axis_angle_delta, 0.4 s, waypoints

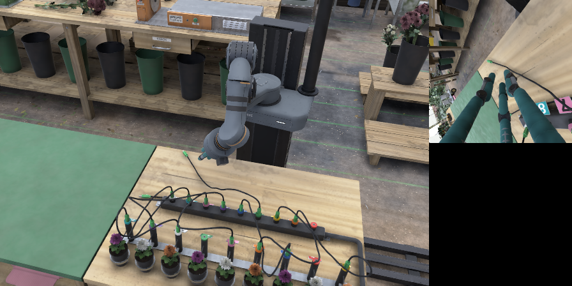R 414 -119 923, -40 -49 -78, -23 87 -43, 26. Base. Camera 1415 286 1861, -73 -27 -63, -36 93 2

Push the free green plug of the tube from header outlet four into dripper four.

position: -3.8 -7.3 -5.7; rotation: -0.31 0.83 0.47 19.6; gripper: 2.7
base: 0.0 0.0 0.0
